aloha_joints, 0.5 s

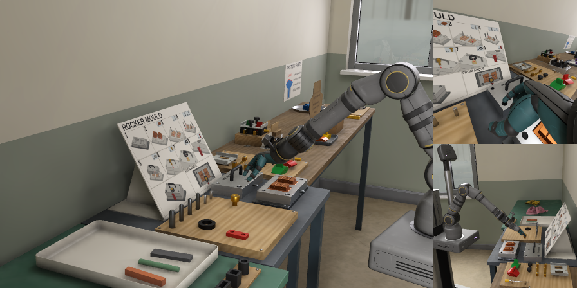R joints -11 25 0 108 73 -11 -9, 606 100 67, 42 47 -77, 73 -68 -2, 29, tips 13 11 104, 13 68 105, 5 36 62. Torso joints 493. Base. Camera -260 1368 557, 60 -76 -25, -78 -62 2
[-0.192, 0.436, 0.002, 1.889, 1.269, -0.190, -0.160, 0.36, 0.013, 0.011, 0.104, 0.013, 0.068, 0.105, 0.005, 0.036, 0.062, 0.493, 0.000, 0.000, 0.000]

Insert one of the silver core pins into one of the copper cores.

[-0.068, 0.703, 0.150, 1.512, 1.002, 0.062, -0.217, 0.36, 0.013, 0.011, 0.104, 0.013, 0.068, 0.105, 0.005, 0.037, 0.062, 0.493, 0.000, 0.000, 0.000]
